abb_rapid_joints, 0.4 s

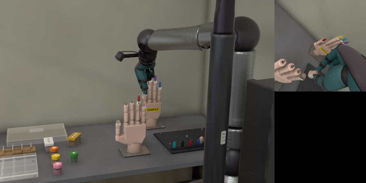R joints 8 1 26 97 -31 55 36, 505 67 250, -2 -18 -98, 99 -17 2, 0, tips 15 37 124, 16 58 125, 7 45 63, -10 42 57, -22 41 51. Torso joints 538. Camera -708 657 616, 88 -40 -27, -42 -91 1
MoveAbsJ [8.0,0.7,26.2,97.3,-30.8,54.6,36.2], vmax, fine, tool0;
g_MoveTo 0.0;
Set_thumb [15.1,36.7,123.6];
Set_index [15.9,57.8,124.9];
Set_middle [6.9,45.0,63.2];
Set_ring [-10.0,42.4,56.7];
Set_little [-22.0,41.4,50.9];
Set_torso [538.3];

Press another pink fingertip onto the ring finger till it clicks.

MoveAbsJ [4.6,3.2,28.9,95.5,-36.0,59.0,46.5], vmax, fine, tool0;
Set_thumb [16.5,48.3,119.5];
Set_index [17.9,46.4,120.4];
Set_middle [6.9,45.0,63.1];
Set_ring [-10.1,42.0,57.5];
Set_little [-21.8,41.4,50.8];
